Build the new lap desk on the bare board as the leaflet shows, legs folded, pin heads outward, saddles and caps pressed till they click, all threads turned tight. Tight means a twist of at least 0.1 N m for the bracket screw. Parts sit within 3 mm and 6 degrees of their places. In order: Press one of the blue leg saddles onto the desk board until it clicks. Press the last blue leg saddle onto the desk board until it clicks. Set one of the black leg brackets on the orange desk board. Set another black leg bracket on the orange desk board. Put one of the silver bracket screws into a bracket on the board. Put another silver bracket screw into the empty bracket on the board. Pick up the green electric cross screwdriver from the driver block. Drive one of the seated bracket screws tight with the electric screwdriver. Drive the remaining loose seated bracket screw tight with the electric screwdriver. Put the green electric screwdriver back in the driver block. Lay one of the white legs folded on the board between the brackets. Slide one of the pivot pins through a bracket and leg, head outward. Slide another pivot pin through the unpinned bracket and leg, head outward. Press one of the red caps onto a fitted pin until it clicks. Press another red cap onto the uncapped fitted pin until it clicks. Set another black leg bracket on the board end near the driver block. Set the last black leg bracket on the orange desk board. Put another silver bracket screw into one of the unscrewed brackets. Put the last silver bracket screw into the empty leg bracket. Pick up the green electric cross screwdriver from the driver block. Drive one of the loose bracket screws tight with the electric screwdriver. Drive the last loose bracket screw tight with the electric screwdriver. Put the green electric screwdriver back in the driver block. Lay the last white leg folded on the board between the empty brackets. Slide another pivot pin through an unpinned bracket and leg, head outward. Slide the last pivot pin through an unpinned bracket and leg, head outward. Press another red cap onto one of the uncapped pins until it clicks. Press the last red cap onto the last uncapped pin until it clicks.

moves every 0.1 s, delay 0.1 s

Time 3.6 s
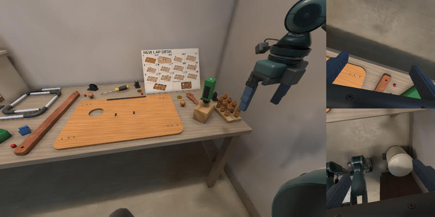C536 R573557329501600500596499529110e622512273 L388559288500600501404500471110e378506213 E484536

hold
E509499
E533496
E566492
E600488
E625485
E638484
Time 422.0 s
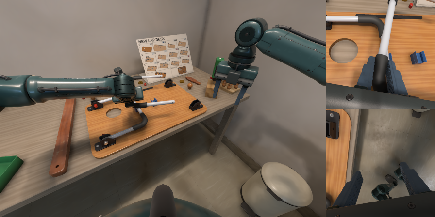C540 R560572347500600500583500445068e609537294 L467591371481570569597501526022e405538301 E500540

L552517508500483499500
L548518506500485499500
L531512503501490499500
hold
L500499500
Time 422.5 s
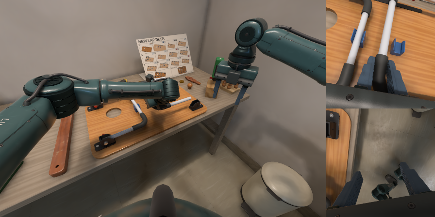C540 R560572347500600500583500445068e608537294 L488598373464571561586500550022e438545311 E500540

hold
L503499501
L515500503e516498501
L528502504500500501500
L528506503
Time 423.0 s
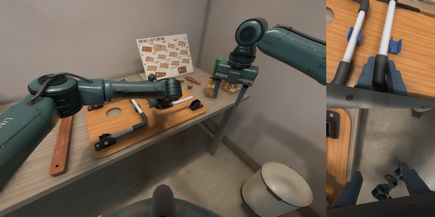C540 R560572347500600500583500445068e609537294 L492597374465571562587500550022e441544311 E500540

L519511502
L508512501
L503511500
L500509500
L500508500
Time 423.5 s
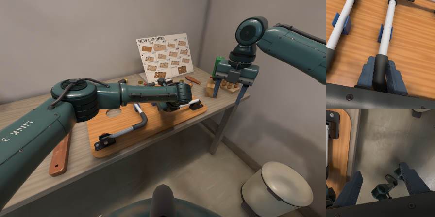C540 R560572347500600500583500445068e608537294 L499603375464570561587501550022e451547311 E500540

L500508500
L500509500
L500509500
L500507500
L500505499499500500500
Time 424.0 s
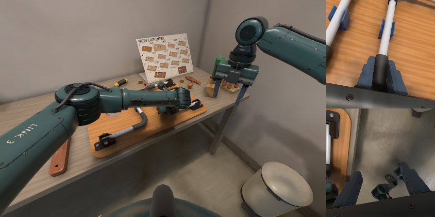C540 R560572347500600500583500445068e608537294 L499607375465570562587500550022e451550311 E500540

hold
hold
L500503500498500500522
hold
hold
hold
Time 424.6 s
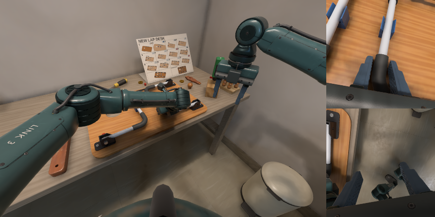C540 R560572347500600500583500445068e608537294 L499608375465571561587500550034e451551311 E500540

hold
hold
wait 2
L500485500
L500471497501501500493
L501464482502507501500
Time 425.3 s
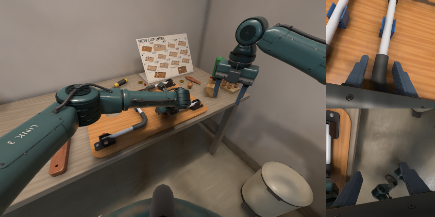C540 R560572347500600500583500445068e608537294 L499606375465571561587500550044e451550311 E500540

L502467466502515501490e468475502
L502472455503519501500e464476499
Re500500500 L502479450503519501500e469481498
L502487446504518502500
L503487450505517502500
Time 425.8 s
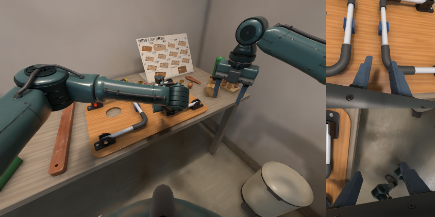C540 R560572346500600499583500445068e608537294 L500591358480568571596500527030e437539311 E500540

L502495467503511501500
L501498489
L500500499
hold
hold
